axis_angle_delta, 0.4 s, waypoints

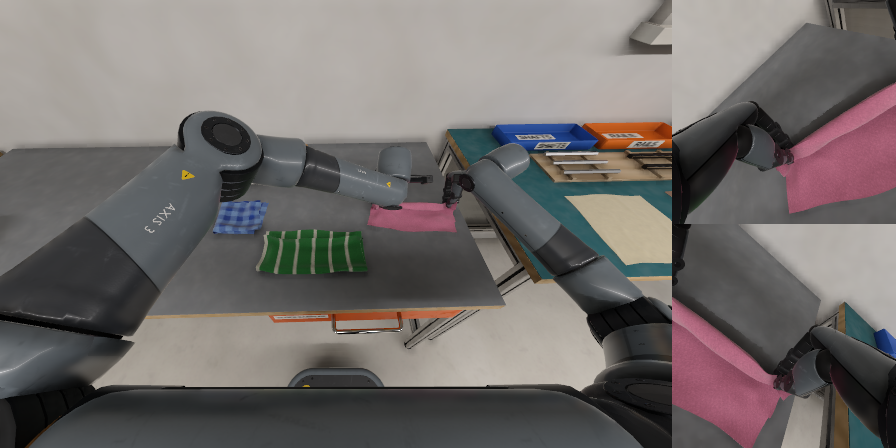R 620 -356 847, -11 0 -99, 99 1 -11, 0, tips 16 36 125, 24 50 125, 6 50 125, -13 47 121. L 622 -147 845, -10 0 -100, -100 -1 10, 0, tips 16 -39 125, 24 -53 126, 6 -55 126, -13 -47 121. Base. Head 0 52. Camera 125 -1 1362, 62 0 -79, 0 -100 0

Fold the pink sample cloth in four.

right position: 2.1 0.0 1.7; rotation: 0.02 -1.00 0.01 1.8; thumb: 0.2 2.1 -0.8; index: -0.1 -0.9 -0.4; middle: 0.0 -0.4 -0.3; ring: 0.0 0.0 0.0
left position: 2.0 -0.1 1.7; rotation: -0.04 -0.99 0.11 1.9; thumb: 0.3 -2.1 -0.8; index: -0.1 1.3 -0.5; middle: 0.0 0.8 -0.3; ring: -0.1 0.0 0.0
base: 0.0 0.0 0.0
head: 0.1 0.0
